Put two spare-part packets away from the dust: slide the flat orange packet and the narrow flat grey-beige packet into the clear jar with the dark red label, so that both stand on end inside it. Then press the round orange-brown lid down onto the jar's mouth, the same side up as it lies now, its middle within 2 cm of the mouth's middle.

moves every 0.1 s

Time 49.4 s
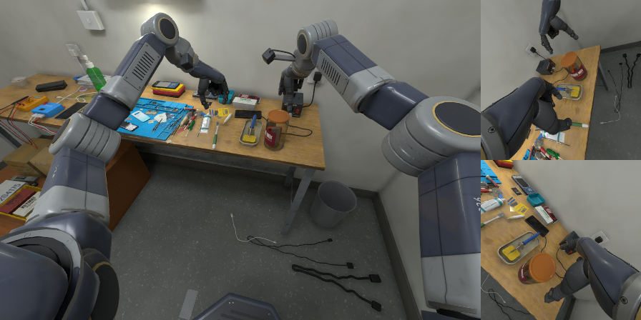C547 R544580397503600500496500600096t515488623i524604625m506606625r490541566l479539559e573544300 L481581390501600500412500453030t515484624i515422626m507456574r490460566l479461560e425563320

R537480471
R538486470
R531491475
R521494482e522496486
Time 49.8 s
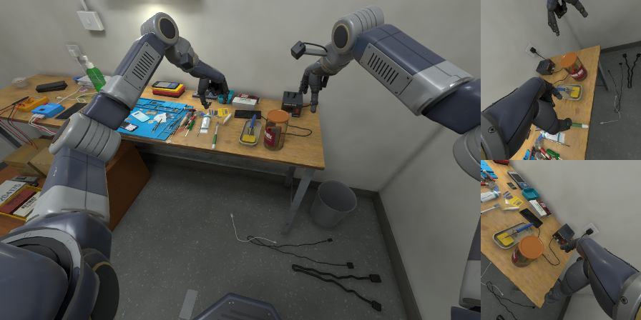C547 R557575386503600500496500600096t515488623i524604625m506606625r490540566l479539560e592540292 L481580390500600500412500453030t515484624i515422626m507456574r490460566l479461560e424563320

R510497490e509496493
R503499496
hold
hold
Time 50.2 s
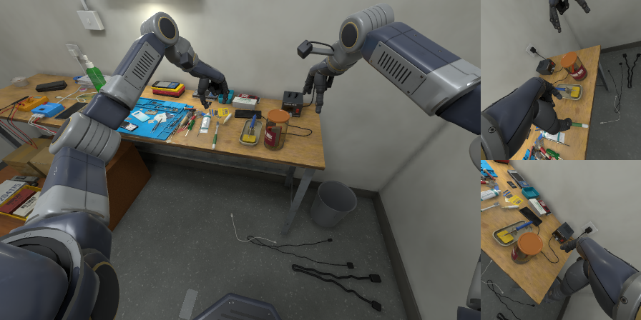C547 R559574385503600500496500600096t515488623i524604625m506606625r490540566l479539560e595538290 L481580390500600500412500453030t515484624i515422626m507456574r490460566l479461560e424563320

hold
R501499498
hold
hold
hold
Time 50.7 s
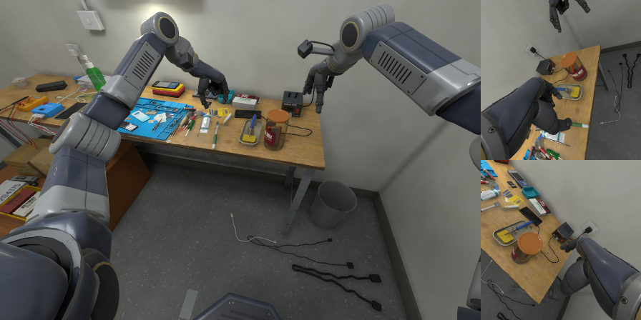C547 R559574385503600500496500600096t515488623i524604625m506606625r490540566l479539560e595538290 L481580390500600500412500453030t515484624i515422626m507456574r490460566l479461560e424563320

hold
hold
hold
hold
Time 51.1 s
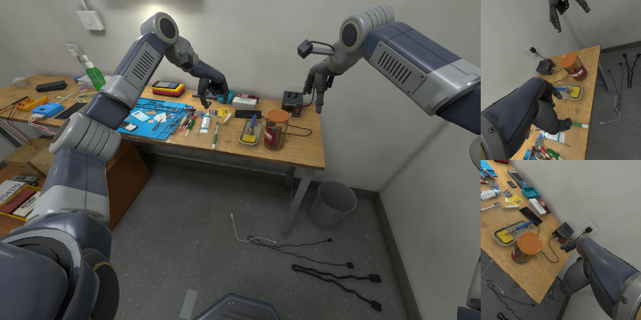C547 R559574385503600500496500600096t515488623i524604625m506606625r490540566l479539560e595538290 L481580390500600500412500453030t515484624i515422626m507456574r490460566l479461560e424563320

hold
hold
hold
hold
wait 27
done
